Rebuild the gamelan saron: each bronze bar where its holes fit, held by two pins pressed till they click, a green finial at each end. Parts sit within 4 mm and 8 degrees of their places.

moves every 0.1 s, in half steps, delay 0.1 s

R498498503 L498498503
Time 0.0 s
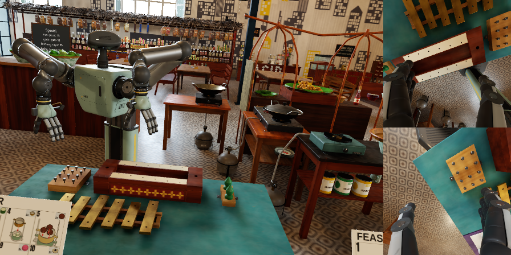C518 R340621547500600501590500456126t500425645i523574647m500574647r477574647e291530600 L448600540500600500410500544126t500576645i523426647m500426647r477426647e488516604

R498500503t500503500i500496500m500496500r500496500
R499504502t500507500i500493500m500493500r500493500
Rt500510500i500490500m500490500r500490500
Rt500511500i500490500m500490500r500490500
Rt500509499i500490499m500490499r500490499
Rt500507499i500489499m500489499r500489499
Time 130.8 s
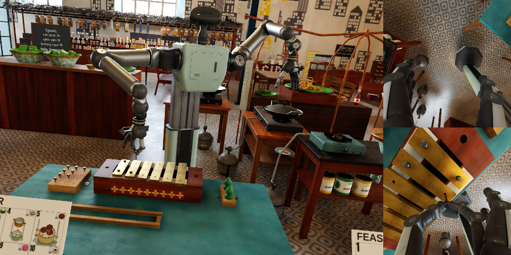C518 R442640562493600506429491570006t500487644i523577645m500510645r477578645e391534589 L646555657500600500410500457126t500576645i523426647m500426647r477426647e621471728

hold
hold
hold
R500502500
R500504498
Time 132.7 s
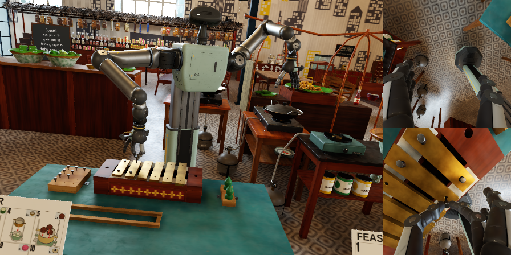C518 R443645562494600506429491570006t500487643i523577645m500510645r477578645e393535587 L646555657500600500410500457126t500576645i523426647m500426647r477426647e621471728

R500510502
hold
R500504502
hold
hold
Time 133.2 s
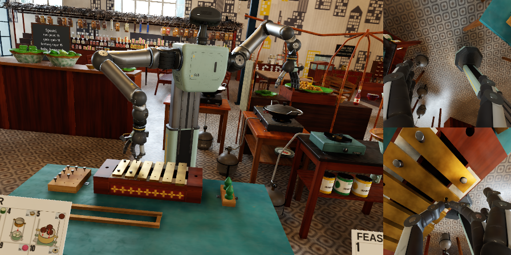C518 R443647562494600506429491570006t500487643i523577645m500511645r477578645e393535586 L646555657500600500410500457126t500576645i523426647m500426647r477426647e621471728

R500506502
R500514502t500520490m500469482
Rt500507497m500488495
Rt500499500m500500501
hold
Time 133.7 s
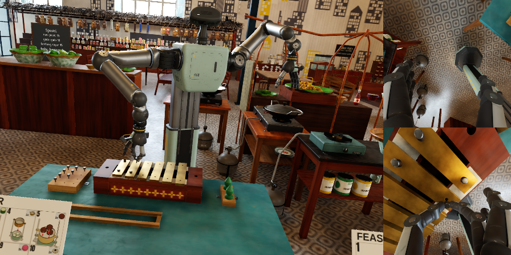C518 R443648562494600506429491570006t500487643i523577645m500511645r477578645e394535586 L646555657500600500410500457126t500576645i523426647m500426647r477426647e621471728

Rt500499500m500500499
Rt500499500m500500499
Rt500497500i500502499m500501499r500502499
Rm500501499
R500496502
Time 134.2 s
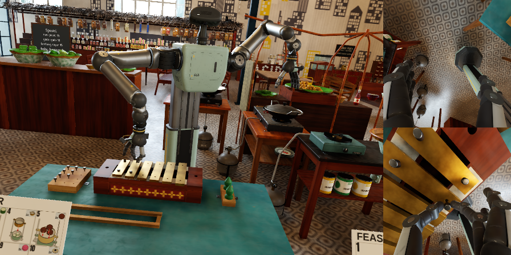C518 R443649562494600507429491570011t500485644i523578645m500514645r477578645e394536585 L646555657500600500410500457126t500576645i523426647m500426647r477426647e621471728

R500478502m500501500
R498460504t500499501i500511495m500502501r500511494
R487462515498500498500t500498501i500513492m500503502r500516491
R480476524i500516490r500516490
R484498519498500500500i500513491m500502501r500512491
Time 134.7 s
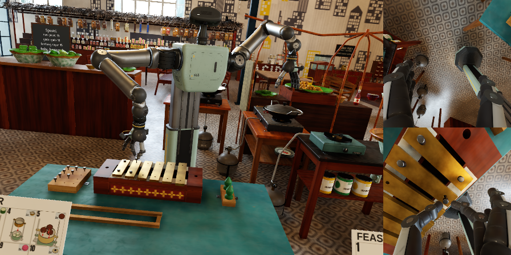C518 R442643563495600506429492570016t500482644i523587641m500516646r477588640e391534590 L646555657500600500410500457126t500576645i523426647m500426647r477426647e621471728

R493514509i500511492r500505496
R498524502m500501500
R500526498i500504497
R498530502500500500500t500496502r500504497
R498528504t500495503r500504496
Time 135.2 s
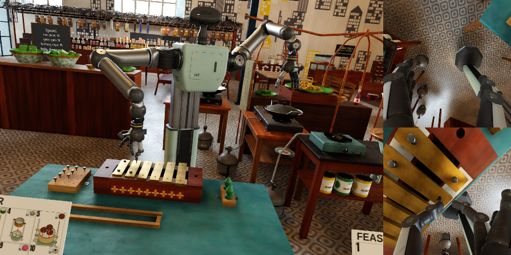C518 R440646565495600505429493570015t500485643i523601630m500517646r477598633e390534591 L646555657500600500410500457126t500576645i523426647m500426647r477426647e621471728

R496520504t500494503r500504496
Rt500493503r500503497
Rt500491504
Rt500490504
R496508502t500488504m500502500
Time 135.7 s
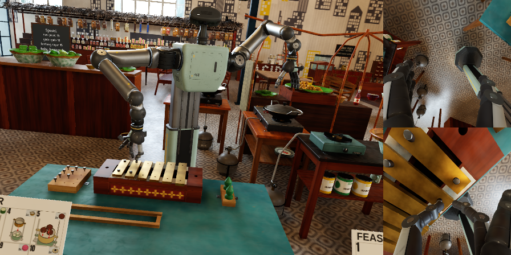C518 R440648565496600504429494570015t500485643i523602629m500518646r477602629e390535591 L646555657500600500410500457126t500576645i523426647m500426647r477426647e621471728

R488492499t500486504
R474476494t500486504m500502500
R445478483502502502500t500493502
R414490475t500502499
R398502472500504500500t500506498
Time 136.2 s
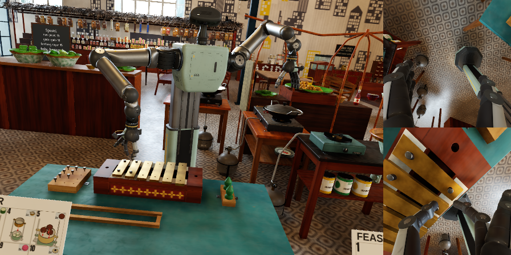C518 R431645562495600505430493571030t500472647i523602629m500520646r477602629e387533595 L646555657500600500410500457126t500576645i523426647m500426647r477426647e621471728

R398510470500504500500
R398514468500504502500
R398516468
R402518468500502502500
R400520470502504502500
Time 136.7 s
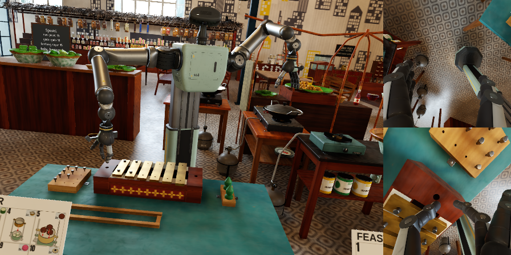C518 R403648553495600506432492573025t500478645i523602629m500520646r477602629e384532601 L646555657500600500410500457126t500576645i523426647m500426647r477426647e621471728

R400520470
R402522470500504502500
R404526470
R410530471498502502500
R426534476498502502500
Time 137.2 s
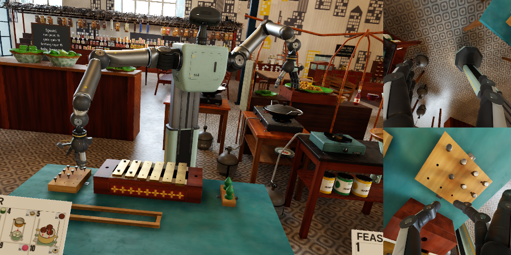C518 R376656543494600508434490575024t500478645i523602629m500520646r477602629e387534595 L645555657500600500410500457126t500576645i523426647m500426647r477426647e621471728

R447536484500502502500e532526454
R475534492
R492530497
R500520506
hold
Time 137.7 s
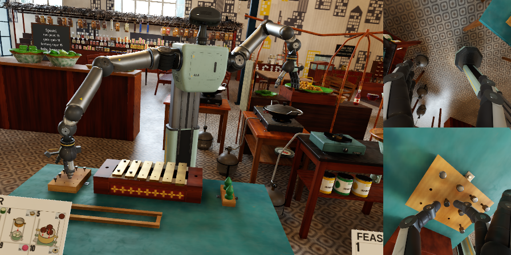C518 R366666540494599508435490575024t500478645i523602629m500520646r477602629e395541585 L645555657500600500410500457126t500576645i523426647m500426647r477426647e621471728

hold
hold
hold
hold
hold
R502496500
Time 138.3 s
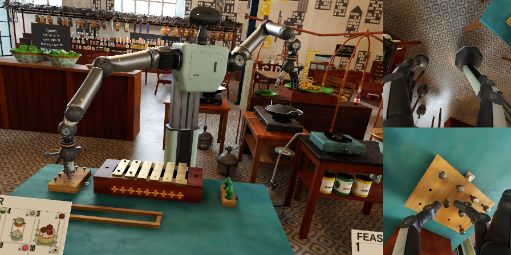C518 R366666540493599508435490575024t500478645i523602629m500520646r477602629e395542585 L645555657500600500410500457126t500576645i523426647m500426647r477426647e621471728

hold
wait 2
R502500502t500504500m500497500
Rt500504499m500495499
Rt500513495i500498502m500480492r500496503
Rt500502500i500500499m500499500r500501500
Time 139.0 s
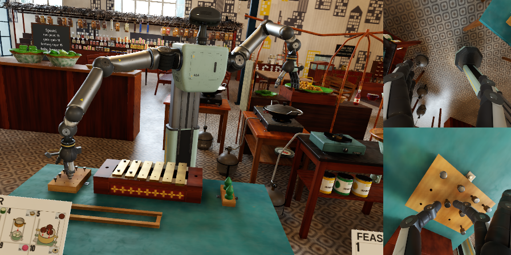C518 R367666540493599508435490575020t500480645i523602629m500518646r477602629e395542585 L645555657500600500410500457126t500576645i523426647m500426647r477426647e621471728

Rt500503501m500499502
Rt500506499i500500499m500493498r500501500
Rt500518492i500499501m500473486r500494505
Rt500528484i500497503m500460472r500494505
Ri500495504m500462474r500491507
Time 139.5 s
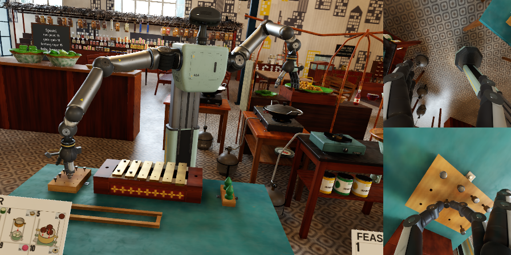C518 R367666540493599508435490575008t500485644i523598633m500511645r477602630e395542585 L645555657500600500410500457126t500576645i523426647m500426647r477426647e621471728

Rt500527485i500494505r500495504
Ri500494504r500497502
Ri500495503r500499501
hold
Ri500501499r500498501
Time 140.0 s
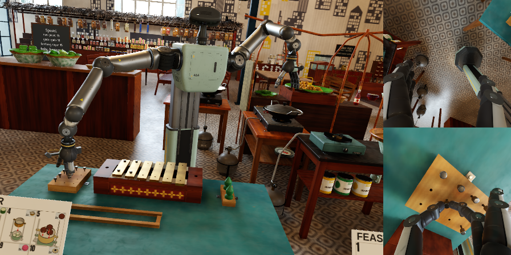C518 R367666540493599508435490575006t500487643i523588641m500510645r477590639e395542585 L645555657500600500410500457126t500576645i523426647m500426647r477426647e621471728

R502494502
R502478504
R504458502r500497502
R518446501
R538442499
